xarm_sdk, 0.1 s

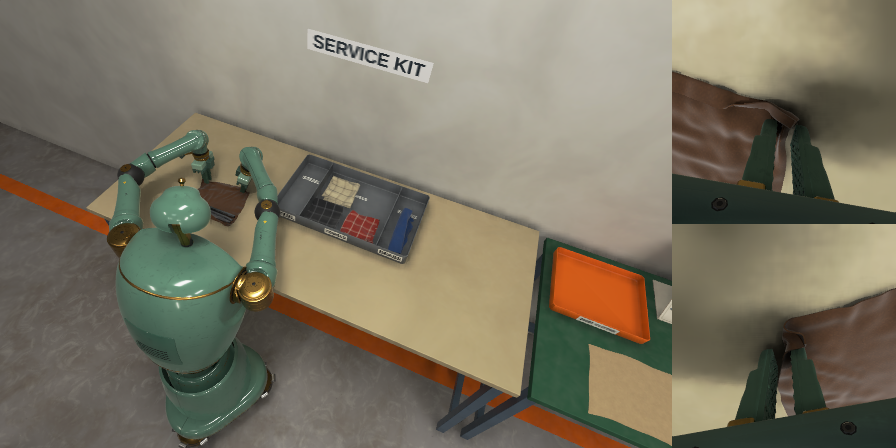R 640 108 19, -5 27 -96, -99 -13 1, 14. L 624 282 18, -9 -7 -99, 99 12 -9, 14. Base. Camera -350 -621 1287, 60 17 -78, 36 -93 7
right.set_servo_cartesian([640.1, 108.4, 18.9, 179.4, 15.6, -82.5])
right.set_gripper_position(106)
left.set_servo_cartesian([624.1, 282.3, 17.8, -174.6, 3.5, 97.5])
left.set_gripper_position(112)
base.move(0.0, 0.0, 0.0)

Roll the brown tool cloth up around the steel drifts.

right.set_servo_cartesian([650.0, 107.9, 18.0, 181.1, 16.8, -82.1])
left.set_servo_cartesian([634.3, 283.4, 17.0, -176.1, 3.4, 97.4])
base.move(0.1, 0.0, 0.0)
